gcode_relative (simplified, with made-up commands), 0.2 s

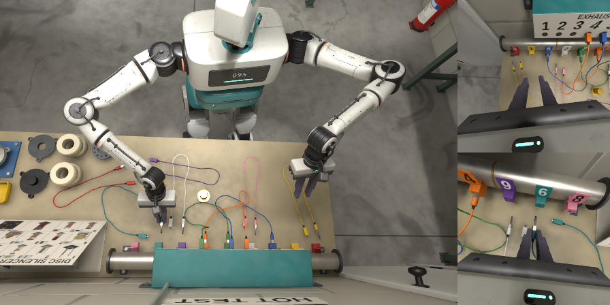R 531 -341 73, 43 -6 -90, -15 -99 0, 13. L 546 171 281, 43 -1 -90, -2 -100 0, 29. Base. Camera 657 -198 1214, -30 14 -94, 17 98 9

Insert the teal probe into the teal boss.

T1 G91 G1 X5.8 Y-1.2 Z-0.9 A-0.2 B0.2 C-0.4 S9.1
